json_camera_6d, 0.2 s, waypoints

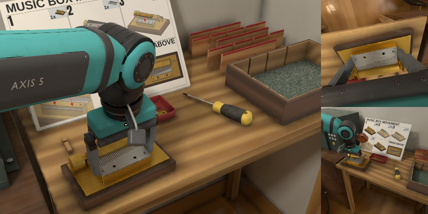R -71 93 687, -6 75 66, -84 32 -44, 103. Camera 524, -2 -83 -56
{"arm": {"position": [-0.071, 0.093, 0.687], "rotation": [0.541, 0.574, -0.615, -0.840, 0.321, -0.439], "gripper": 0.103}}

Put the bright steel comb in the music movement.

{"arm": {"position": [-0.071, 0.093, 0.686], "rotation": [0.541, 0.575, -0.614, -0.840, 0.321, -0.439], "gripper": 0.110}}
